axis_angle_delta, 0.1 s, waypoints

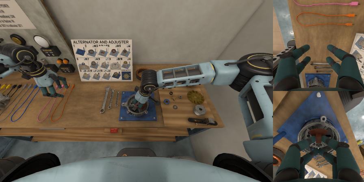R 398 -20 80, 11 14 -99, -81 59 -1, 8, tips 19 -12 130, 19 13 130, -19 5 128, -19 -5 128. L 425 417 158, 0 0 -100, 100 1 0, 44, tips 19 30 131, 19 -30 131, -19 -30 131, -19 30 131. Base. Head 0 54. Camera 126 2 578, 58 0 -81, 0 -100 0

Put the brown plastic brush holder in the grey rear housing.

right position: 0.0 0.0 -0.7; rotation: -0.74 -0.55 -0.38 0.1; gripper: 0.0; thumb: 0.0 1.5 -0.7; index: 0.0 -2.4 -1.3; middle: 0.0 -1.6 -0.9; ring: 0.0 1.6 -0.9
left position: 0.0 0.0 0.0; rotation: 0.65 0.38 0.66 0.5; index: 0.0 0.0 0.0; middle: 0.0 0.0 0.0; ring: 0.0 0.0 0.0
base: 0.0 0.0 0.0
head: -0.1 0.0
